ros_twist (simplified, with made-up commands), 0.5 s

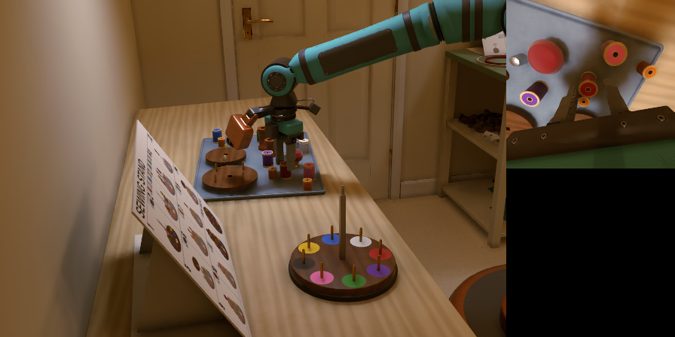R 527 -494 51, 0 1 -100, 0 100 1, 42. Camera 1229 633 601, -44 -81 -39, -87 50 -6

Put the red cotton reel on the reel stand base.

twist: {linear: {x: 0.000, y: 0.000, z: -0.011}, angular: {x: 0.00, y: 0.00, z: 0.00}}
gripper: {position: 0.024}
